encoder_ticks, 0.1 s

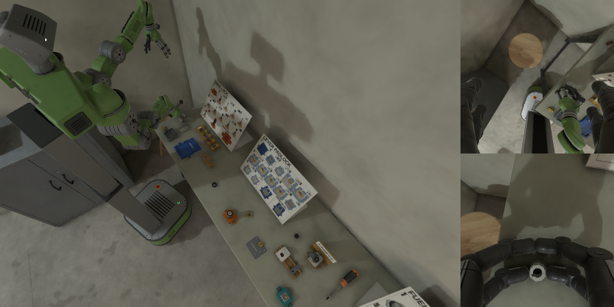R joints -36 13 46 12 -3 -64 161, 570 70 7, 40 -5 -91, -14 -99 0, 0, tips 18 -8 130, 18 4 131, -18 17 130, -18 -17 130. L joints 8 56 46 12 119 149 -141, 671 281 403, 0 0 -100, 31 -95 0, 126, tips 18 74 147, 18 -74 147, -18 -74 147, -18 74 147. Torso joints 826. Base. Camera -105 -870 1213, 43 32 -84, 59 -81 -1
1637,2196,2570,2182,2012,1323,3878,0,18,-8,130,18,4,131,-18,17,130,-18,-17,130,2137,2689,2566,2180,3402,3740,445,126,18,74,147,18,-74,147,-18,-74,147,-18,74,147,826,0,0,2048

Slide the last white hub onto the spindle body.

1637,2189,2579,2184,2014,1318,3878,0,18,-7,130,18,2,129,-18,14,129,-18,-14,129,2137,2689,2566,2180,3402,3740,445,126,18,74,147,18,-74,147,-18,-74,147,-18,74,147,826,0,0,2048
